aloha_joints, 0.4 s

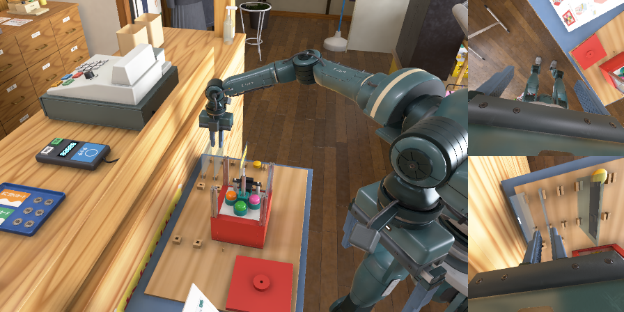R joints 51 86 -72 59 -81 71 -81, 330 -685 140, 1 1 -100, -80 60 0, 17. L joints 112 30 -82 99 -68 105 -106, 406 94 448, 0 0 -100, 0 -100 0, 110. Torso joints 491. Base. Camera 717 275 876, -34 -72 -61, -91 42 1
[1.952, 0.520, -1.431, 1.734, -1.180, 1.828, -1.851, 1.00, 0.889, 1.494, -1.250, 1.038, -1.410, 1.238, -1.416, 0.15, 0.491, 0.000, 0.000, 0.000]

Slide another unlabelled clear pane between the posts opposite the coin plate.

[1.952, 0.519, -1.431, 1.734, -1.180, 1.829, -1.850, 1.00, 0.864, 1.494, -1.262, 1.036, -1.393, 1.206, -1.420, 0.15, 0.491, 0.000, 0.000, 0.000]
